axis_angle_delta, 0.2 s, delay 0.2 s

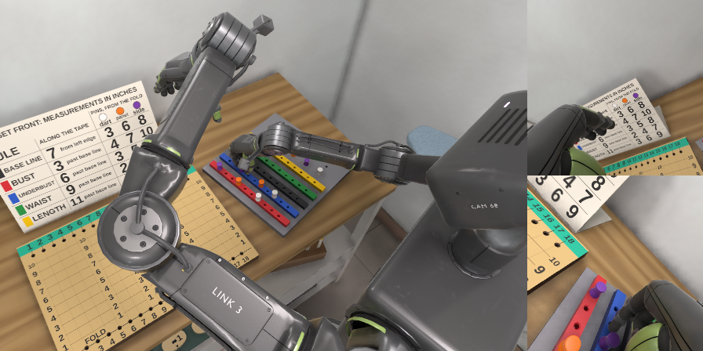R 577 -164 45, 0 0 -100, 100 -2 0, 13, tips 15 26 124, 16 65 125, 6 44 65, -10 42 57, -22 41 52. L 556 3 430, 0 0 -100, -100 0 0, 96, tips 15 12 123, 21 -106 124, 4 -106 125, -13 -107 122, -28 -104 102. Base. Camera 98 374 988, 35 -48 -81, -74 -67 7

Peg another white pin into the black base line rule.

right position: -2.0 -2.0 2.9; rotation: 0.46 -0.89 -0.02 0.1; gripper: 1.4; thumb: 0.0 0.0 0.0; index: -0.1 0.2 0.0; middle: 0.0 -0.1 0.9; ring: 0.0 -0.1 0.6; little: 0.1 -0.1 0.6
left position: 0.0 0.1 0.0; rotation: 1.00 -0.01 0.07 0.1
base: 0.0 0.0 0.0
